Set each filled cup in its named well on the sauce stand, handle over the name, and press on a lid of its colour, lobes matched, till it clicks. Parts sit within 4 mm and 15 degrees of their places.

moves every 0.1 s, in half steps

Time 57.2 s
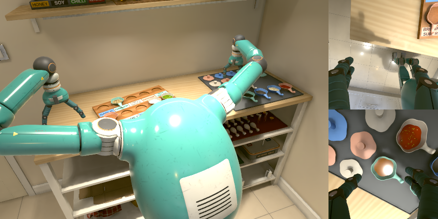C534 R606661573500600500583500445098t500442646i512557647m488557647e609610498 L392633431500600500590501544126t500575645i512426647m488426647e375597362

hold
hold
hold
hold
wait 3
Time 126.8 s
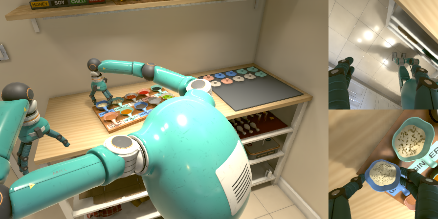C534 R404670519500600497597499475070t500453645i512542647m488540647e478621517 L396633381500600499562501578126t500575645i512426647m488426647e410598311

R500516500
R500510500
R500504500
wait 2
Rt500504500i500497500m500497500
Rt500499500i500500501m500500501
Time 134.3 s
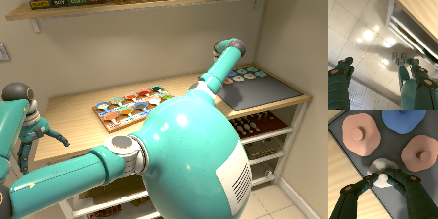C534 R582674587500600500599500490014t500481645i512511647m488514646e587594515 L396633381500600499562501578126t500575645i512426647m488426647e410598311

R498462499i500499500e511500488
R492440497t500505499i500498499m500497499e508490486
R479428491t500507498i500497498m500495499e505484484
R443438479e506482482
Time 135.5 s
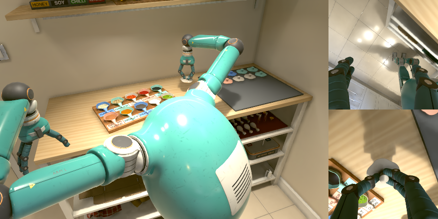C534 R531657571500600501599500485007t500486644i512508646m488512646e584593517 L396633381500600499562501578126t500575645i512426647m488426647e410598311

R381502462498504499500m500490496
R381502462498504499500i500492497
R381502462500506500500t500509497
R381502462t500510496m500490496
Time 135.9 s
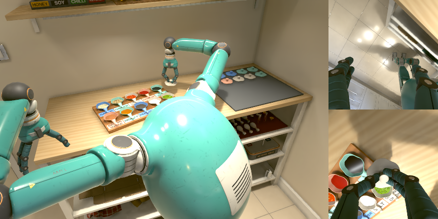C534 R502657561501600501598500481006t500486644i512507646m488511646e572601528 L396633381500600499562501578126t500575645i512426647m488426647e410598311

R381500462499504502500i500492497m500489496
R382500463497504500500t500511496e404542543
R381500462500504500500i500491497e396532534
R379500461500504500500i500491496m500489495
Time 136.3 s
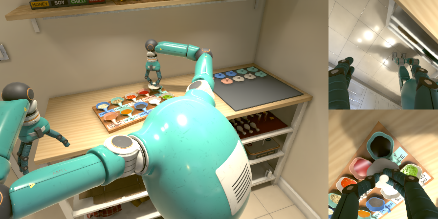C534 R475657553500600501598500478006t500486644i512507646m488511646e551611538 L396633381500600499562501578126t500575645i512426647m488426647e410598311

R381502462500504500500t500512496i500490496m500488495
R384502464500504500500t500512495
R393502466
R407502470500502500500
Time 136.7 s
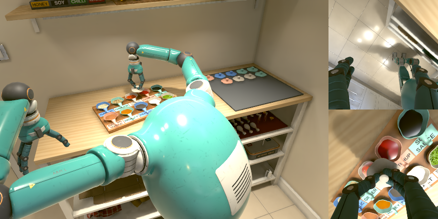C534 R451657545501600500597499476005t500486644i512507646m488511646e526616540 L396633381500600499562501578126t500575645i512426647m488426647e410598311

R425504476
R451510485
R472514491
R488508496
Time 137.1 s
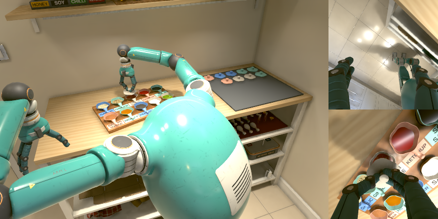C534 R441659542501600500597499475005t500486644i512507646m488511646e514617537 L396633381500600499562501578126t500575645i512426647m488426647e410598311

Rm500487494
R500500500
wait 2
R502508507
R503516512500498497500
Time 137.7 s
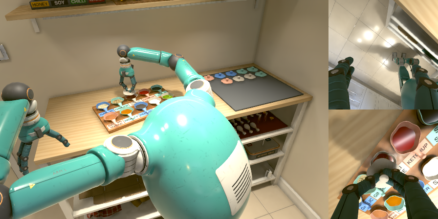C534 R441660542501600500597500475005t500486644i512507646m488511646e514618537 L396633381500600499562501578126t500575645i512426647m488426647e410598311

R502522514498496496500
R500524513498496496500
R501524508
R502520504500500497500
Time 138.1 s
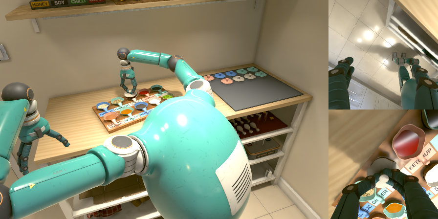C534 R442665545503600499597497478005t500486644i512507646m488511646e513620537 L396633381500600499562501578126t500575645i512426647m488426647e410598311

R502516501
R500512500
R500510500
R500510500
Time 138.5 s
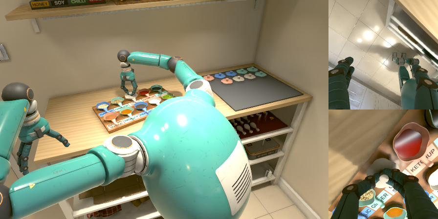C534 R442668545504600499597496478005t500487644i512507646m488511646e513621537 L396633381500600499562501578126t500575645i512426647m488426647e410598311

R500514500
R500518500
R500522500
R500524500
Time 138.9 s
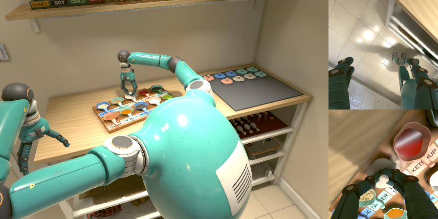C534 R442668545503600500597497478005t500487644i512507646m488511646e514621537 L397633380500600500562501578126t500575645i512426647m488426647e410598311

Rt500512495m500489496
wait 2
R502520501t500506498i500495498m500494498
R502514501t500499500i500499500m500499500
R502512501t500498500i500501500m500501500
R500506500t500497500i500503500m500503500
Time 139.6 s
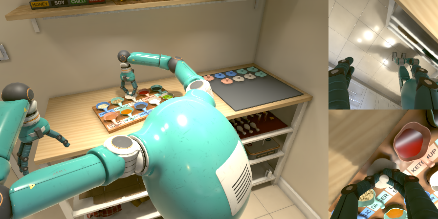C534 R442668545504600499597496478007t500486644i512508646m488512646e513621537 L396633380500600499562501578126t500575645i512426647m488426647e410598311

R500502500t500496500i500504500m500504500
R500496500t500493501i500512501m500508500
Rt500491502i500514501m500508500
Ri500511501
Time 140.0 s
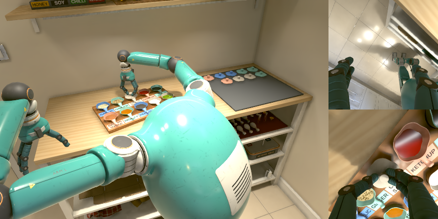C534 R442668545504600499597496478021t500480644i512517646m488518646e513621537 L396633381500600499562501578126t500575645i512426647m488426647e410598311

Rt500499501i500504500m500503500
hold
R500496500t500496500i500505500m500506500
R500480500t500492500i500508500m500508500
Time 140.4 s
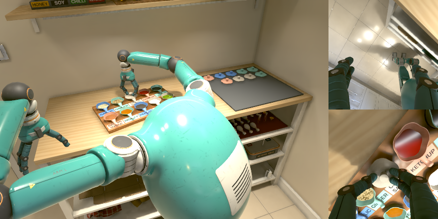C534 R442667545504600499597496478027t500477645i512522646m488522646e513621537 L396633381500600499562501578126t500575645i512426647m488426647e410598311

R506464502
R531460509
R559464518500498500500
R591480526
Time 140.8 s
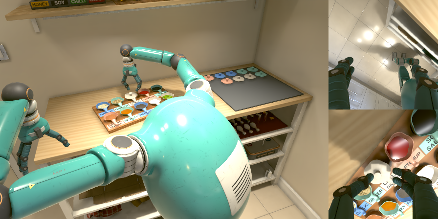C534 R448659547504600499597496478042t500470645i512529646m488529646e519617538 L396633381500600499562500578126t500575645i512426647m488426647e410598311

R612494535502498501500
R620500537
R623500536499498502500e620474494
R625502537e617466481
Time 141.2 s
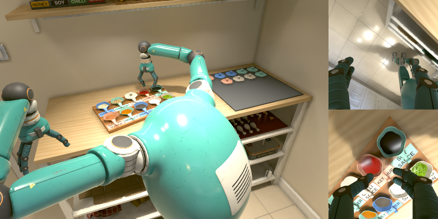C534 R474659555503600500598497479042t500470645i512529646m488529646e544613539 L396633381500600500562500578126t500575645i512426647m488426647e410598311

R625500537500496500500
R623500536500496500500
R620498537
R622500538502498501500
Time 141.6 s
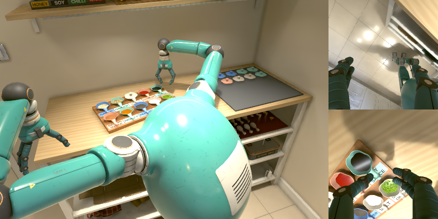C534 R501659563503600500598497482042t500470645i512529646m488529646e567605531 L396633381500600500562500578126t500575645i512426647m488426647e410598311

R624500539502496501500
R622498538
R621498539500498503500
R621500539
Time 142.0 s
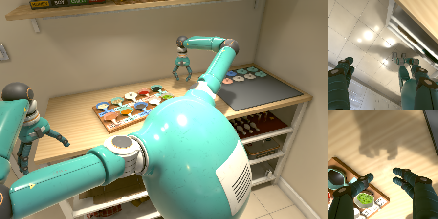C534 R528659571501600500599499484042t500470645i512529646m488529646e581594519 L396633381500600500562500578126t500575645i512426647m488426647e410598311

R622500538502496501500e532478461
R624500539e527490471
R622500538500496500500
R622500538500496500500
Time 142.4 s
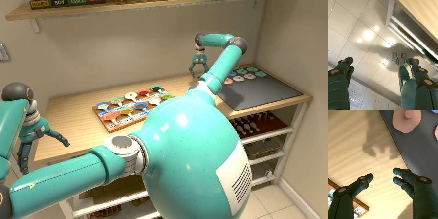C534 R554659580500600500599500486042t500470645i512529646m488529646e587590512 L396633381500600500562500578126t500575645i512426647m488426647e410598311

R624500539
R624500539503498500500
R622502538503496500500
R619502538
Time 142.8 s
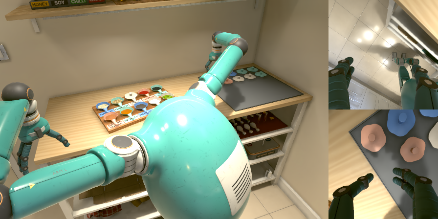C534 R582659588500600500599500488042t500470645i512529646m488529646e587592513 L396633381500600500562500578126t500575645i512426647m488426647e410598311

R613506536
R593516530503498500500
R570528523
R542530514
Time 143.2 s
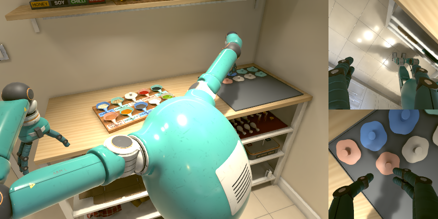C534 R602662594499600500599501489042t500470645i512529646m488529646e582600522 L396633381500600500562500578126t500575645i512426647m488426647e410598311

R520528507
R506516502
hold
R500500500
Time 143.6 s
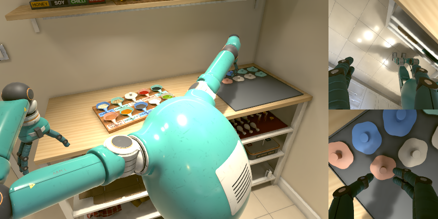C534 R604666595499600500599501489042t500470645i512529646m488529646e580603524 L396633381500600499562501578126t500575645i512426647m488426647e410598311

hold
hold
R500510503500498500500t500504500i500496500m500496500
R499520504
R499528504t500504500i500496500
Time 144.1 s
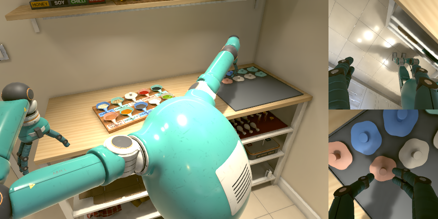C534 R604668595499600500600501490037t500472645i512527646m488527646e580604524 L396633381500600499562501578126t500575645i512426647m488426647e410598311

R500528503t500504500i500496500m500496500
R500526500t500504500i500496500
R500520500t500504500i500496500m500496500
R500510500t500504500i500496500m500496500
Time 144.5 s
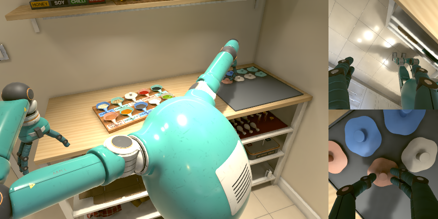C534 R604674595499600500600501490029t500477645i512522646m488523646e579605525 L396633381500600499562501578126t500575645i512426647m488426647e410598311

Rt500504500i500496500
R500500500t500504500i500496500m500496500
Rt500504500i500496500
Rt500504500i500496500m500497500
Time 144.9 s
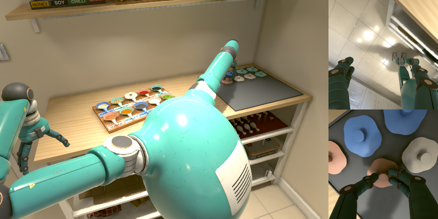C534 R604674595499600500600501490020t500481645i512518646m488519646e579605525 L396633381500600499562501578126t500575645i512426647m488426647e410598311

Rt500504500i500496500m500496500
Rt500504500i500496500
Rt500504500i500496500m500496500
Rt500499500i500496500m500501500
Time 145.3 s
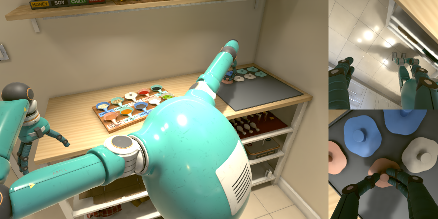C534 R604674595499600500600501490014t500485646i512514646m488517646e579605525 L396633381500600499562501578126t500575645i512426647m488426647e410598311

Rt500501500i500499500m500500501
R500498500t500506498i500496499m500496499
R500482500t500513495i500493497m500491497
R498460499t500511495m500492497
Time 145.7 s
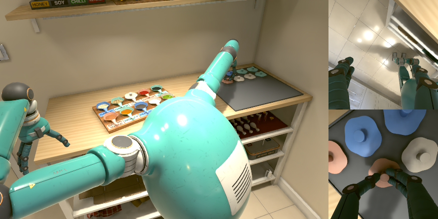C534 R604673595500600500600500490011t500486645i512513646m488516647e579605525 L396633381500600499562501578126t500575645i512426647m488426647e410598311

R490438493498500499500t500510496i500493497m500491497
R479426484m500490497
R459444474
R440470464500502500500e541456446
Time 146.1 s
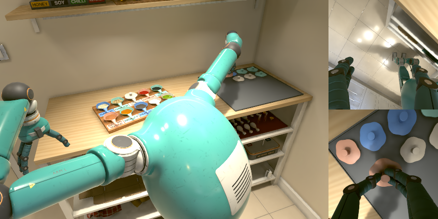C534 R599659593500600500600500490008t500488644i512511645m488516646e584597519 L396633381500600499562501578126t500575645i512426647m488426647e410598311

R429484458e538464446
R413490449499502502500
R396498438
R385502433499504502500t500510496
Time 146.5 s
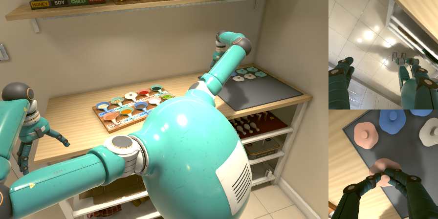C534 R581657582501600501599499489008t500488645i512511645m488516646e591589507 L396633381500600499562501578126t500575645i512426647m488426647e410598311

R385502433t500511496i500494498m500489496e511478468
R385502433497504500500t500513494i500492497m500488495e507486480
R385502433t500512495m500487495e500488490
R384502431496504502500e494492498
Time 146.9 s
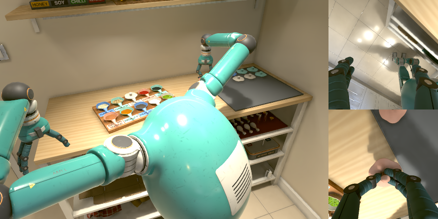C534 R556657567501600501599499486007t500489644i512510645m488515646e592584502 L396633381500600499562501578126t500575645i512426647m488426647e410598311

R385502433498504503500e491498508
R387502434499504502500e487502520
R387502434499504502500e481508531
R388502432497504500500e474518543
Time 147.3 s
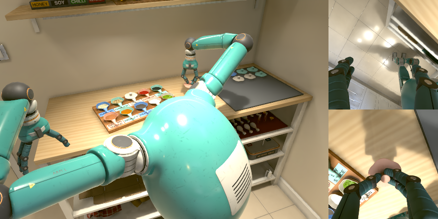C534 R534657554500600501599500484007t500489644i512510645m488515646e589585506 L396632381500600499562501578126t500575645i512426647m488426647e410597311

R388502432498504499500e466528555
R387502434498506499500t500510496i500495498m500489496e455542569
R387502434t500508497i500497499m500491497e441558581
R387500434499504502500
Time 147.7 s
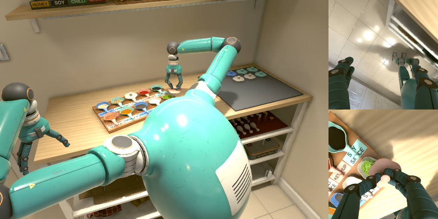C534 R506657538501600501598499480007t500488644i512510645m488515646e579594521 L396633381500600499562501578126t500575645i512426647m488426647e410598311

R389502435499504502500
R389502435500504500500i500496499e382586579
R387502434500504500500
R385500433500504500500
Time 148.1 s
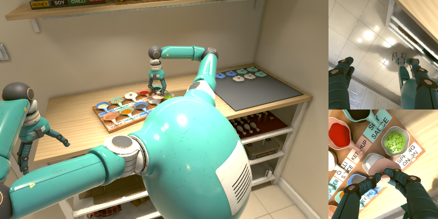C534 R482657524500600501597500478007t500488645i512510646m488515646e554612537 L396633381500600499562501578126t500575645i512426647m488426647e410598311

R387502434498506499500e356540524
R387502434e361510504
R387500434500504500500e367488489
R387500434t500509496i500495498m500490496e371486477
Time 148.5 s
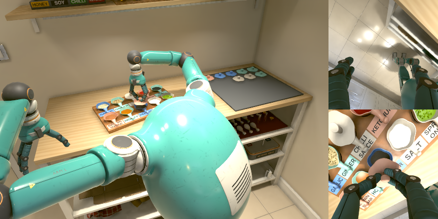C534 R457657509501600501597499474007t500488645i512510646m488515646e523615539 L396633381500600499562501578126t500575645i512426647m488426647e410598311

R387500434500502503500t500510496m500489496e381480467
R389500435499504502500t500511495i500493497m500488495e384480457
R393500439t500513494i500492497m500487495e394490451
R407502447500502503500
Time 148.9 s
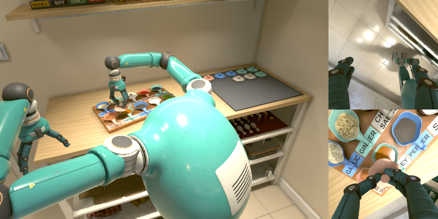C534 R433657495501600501596499472006t500489644i512509645m488515646e497612530 L396633381500600499562501578126t500575645i512426647m488426647e410598311

R424504457i500493497
R451512472t500512495
R472516484
R488514493
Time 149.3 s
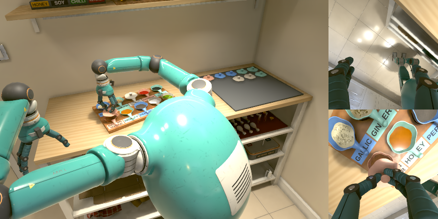C534 R421659488500600501596500472006t500489644i512509645m488515646e486613523 L396633381500600499563501578126t500575645i512426647m488426647e410597311

hold
hold
hold
hold
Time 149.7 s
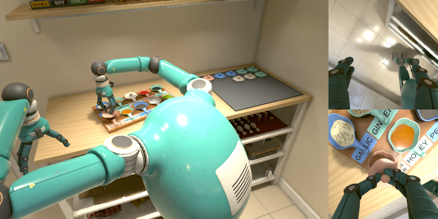C534 R421660488500600501596501472006t500489644i512509645m488515646e486614523 L396633381500600499562501578126t500575645i512426647m488426647e410597311

R500502510497498500500
R498508519494494501500
R499514522493492500500
R499520517493492500500
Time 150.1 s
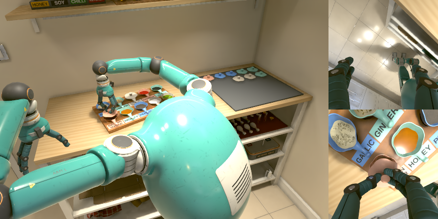C534 R420662491500600497597499476006t500489644i512509645m488515646e488615524 L396633381500600499562501578126t500575645i512426647m488426647e410597311

R499522512496494499500
R499520504498498499500
R500516500
R500512500
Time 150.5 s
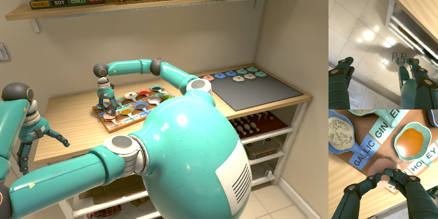C534 R420666492501600496597498477006t500489644i512509645m488515646e488618525 L396633381500600499562501578126t500575645i512426647m488426647e410597311

R500510500
R500510500
R500512500
R500514500
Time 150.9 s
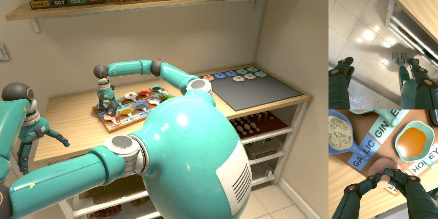C534 R420668492500600496597499477005t500489644i512509645m488515646e488619525 L397633380500600500562501578126t500575645i512426647m488426647e410597311

R500518500
R500520500
R500520500
hold
Ri500492497m500489497
hold
Rt500509497i500494498m500491498
R501516498t500503499i500498499m500497499
R501510498t500499500i500501500m500501500
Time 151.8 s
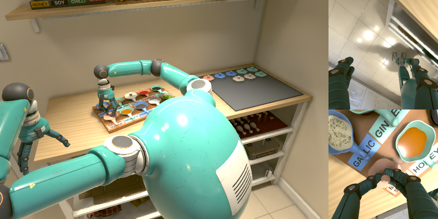C534 R420668492500600496597499477006t500490644i512510645m488515646e488619525 L397633380500600499562501578126t500575645i512426647m488426647e410597311

R500508500t500498500i500502500m500502500
R500502500t500496500i500503500m500503500
R501496498t500495500i500505500m500504500
R501492498t500491501i500509501m500506500
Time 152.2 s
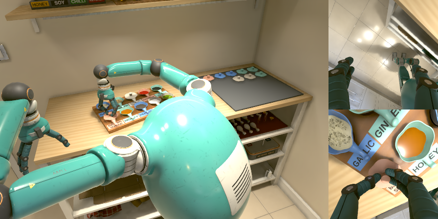C534 R420668492501600496597498478013t500486644i512513645m488519646e488619525 L396633381500600499562501578126t500575645i512426647m488426647e410598311

R500492500t500491502i500510502m500506501
Rt500494502i500506502m500503501
Ri500503501m500499500
hold
R500498500t500495500i500505500m500502500
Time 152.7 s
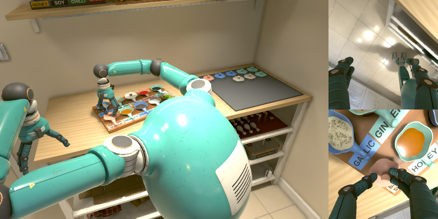C534 R420667492501600496597498477026t500478646i512521647m488522646e488618525 L396633381500600499562501578126t500575645i512426647m488426647e410597311

R500482500t500491500i500509500m500507500
R505464504t500492500i500508500
R527460518
R553468533
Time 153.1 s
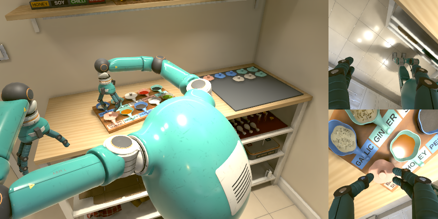C534 R424660495500600496597499477041t500470646i512529647m488528647e490615526 L396633380500600500562500578126t500575645i512426647m488426647e410597311

R578480549
R595494563
R606502569
R608500570
